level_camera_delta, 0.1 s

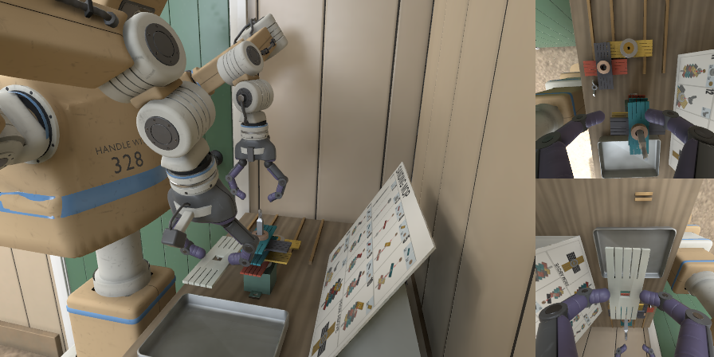R -74 273 472, 11 94 33, -95 0 31, 37, tips 0 -27 130, 0 27 130. L -25 288 772, 2 100 4, 97 -1 -26, 52, tips 0 35 132, 0 -34 133. Base. Camera 465, 0 29 96, 100 0 0

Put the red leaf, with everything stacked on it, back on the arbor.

R500500500500500500485t500504498i500494498 L500501500501500501501t500500500i500500500 B500500500
